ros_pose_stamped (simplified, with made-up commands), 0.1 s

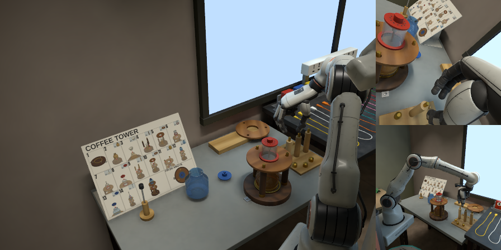R 399 -471 179, -1 1 -100, 87 50 0, 35, tips 21 38 177, 33 94 178, 9 95 178, -14 57 94, -30 55 84. Base. Camera -84 663 935, 59 -62 -52, -75 -66 -7
pose: {position: {x: 0.3989, y: -0.4708, z: 0.1786}, orientation: {x: -0.500, y: -0.866, z: -0.004, w: 0.007}}
gripper: {position: 0.0350}
thumb: {thumb_x: 0.0210, thumb_y: 0.0380, thumb_z: 0.1767}
index: {index_x: 0.0333, index_y: 0.0940, index_z: 0.1780}
middle: {middle_x: 0.0092, middle_y: 0.0945, middle_z: 0.1779}
ring: {ring_x: -0.0140, ring_y: 0.0571, ring_z: 0.0937}
little: {little_x: -0.0304, little_y: 0.0550, little_z: 0.0844}
base: {forward: 0.0000, left: 0.0000, turn_left: 0.000}

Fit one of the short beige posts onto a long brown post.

pose: {position: {x: 0.3992, y: -0.4705, z: 0.1694}, orientation: {x: -0.500, y: -0.866, z: -0.001, w: 0.004}}
gripper: {position: 0.0354}
thumb: {thumb_x: 0.0211, thumb_y: 0.0379, thumb_z: 0.1767}
index: {index_x: 0.0332, index_y: 0.0941, index_z: 0.1780}
middle: {middle_x: 0.0092, middle_y: 0.0952, middle_z: 0.1779}
ring: {ring_x: -0.0140, ring_y: 0.0571, ring_z: 0.0938}
little: {little_x: -0.0301, little_y: 0.0551, little_z: 0.0844}
